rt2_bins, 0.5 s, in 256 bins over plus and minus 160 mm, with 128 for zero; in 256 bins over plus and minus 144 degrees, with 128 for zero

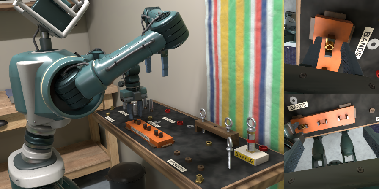R 409 -81 284, 0 0 -100, 0 -100 0, 110. L 375 71 73, 1 2 -100, 100 -3 1, 36. Base. Camera -151 -1025 484, 44 86 -25, 88 -48 -8

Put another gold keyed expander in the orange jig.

0 128 128 128 128 128 128 0 133 217 137 134 125 118 172 128 128 128
